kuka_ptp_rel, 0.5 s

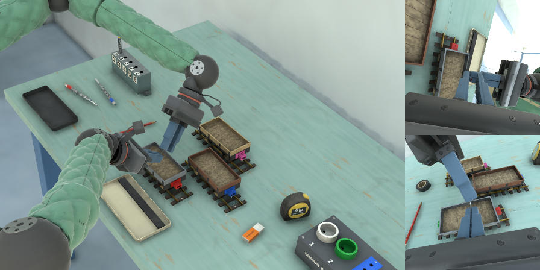R joints 110 6 -112 110 -141 48 93, 697 312 101, 60 55 -58, 67 -74 0, 1. L joints 109 62 -114 97 145 -80 -16, 724 332 123, -33 -65 -68, -52 -48 71, 14. Torso joints 524. Camera 864 -788 1144, -4 75 -66, 99 9 5

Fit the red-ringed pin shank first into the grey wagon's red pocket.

R: GRIP(0.0)
L: PTP_REL {A1 -0.05, A2 -0.02, A3 0.03, A4 -0.03, A5 0.10, A6 0.01, A7 -0.01}
L: GRIP(0.1)
